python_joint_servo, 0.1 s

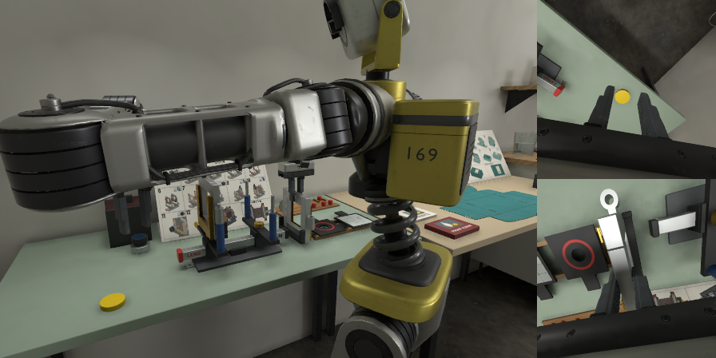R joints 93 60 -109 123 -98 76 -88, 356 -229 140, 0 0 -100, 46 89 0, 18. L joints 76 72 -72 116 -91 96 -137, 380 319 222, 0 0 -100, 0 100 0, 34. Torso joints 467. Base. Camera -161 613 450, 58 -78 -24, -80 -60 -1
right.servo_j([1.622, 1.043, -1.895, 2.151, -1.706, 1.327, -1.543])
right.gripper.move(0.018)
left.servo_j([1.335, 1.265, -1.262, 2.027, -1.596, 1.674, -2.396])
left.gripper.move(0.034)
torso.move(0.467)
base.move(0.000, 0.000, 0.000)

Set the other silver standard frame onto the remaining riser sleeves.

right.servo_j([1.716, 1.027, -1.846, 2.146, -1.576, 1.423, -1.570])
right.gripper.move(0.000)
left.servo_j([1.337, 1.266, -1.261, 2.026, -1.594, 1.677, -2.397])
torso.move(0.465)
